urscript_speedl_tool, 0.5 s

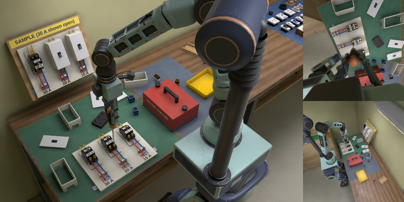R -140 894 808, 0 100 0, -58 0 81, 32. Base. Camera 1920, 0 71 70, 100 -1 0

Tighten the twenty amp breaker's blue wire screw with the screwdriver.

speedl(in_tool([0.003, 0.011, 0.000, 0.00, 0.00, -2.21]), a=5)
rq_move(255)
set_base([0.000, 0.000, 0.000])
